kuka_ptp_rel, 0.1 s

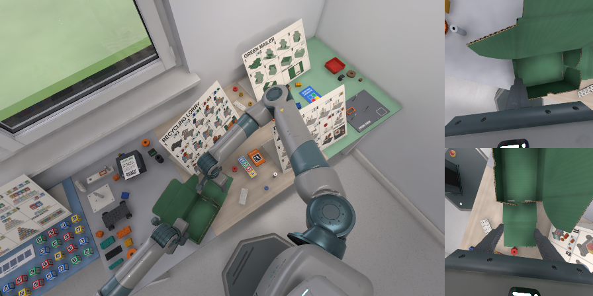R joints 77 50 -104 120 70 -74 -10, 479 -245 111, -1 1 -100, 99 -11 -1, 84. L joints 74 23 -104 113 68 -72 97, 469 20 92, 0 -10 -99, 3 -99 10, 0. Torso joints 736. Base. Camera 211 -48 1197, 29 -31 -91, -84 -54 -8

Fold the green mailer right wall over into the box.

R: PTP_REL {A1 -1.05, A2 1.84, A3 1.20, A4 -0.81, A5 1.17, A6 0.99, A7 6.62}
R: GRIP(54.7)
L: PTP_REL {A1 -0.02, A2 0.07, A3 0.01, A4 0.06, A5 -0.07, A6 0.05, A7 0.04}
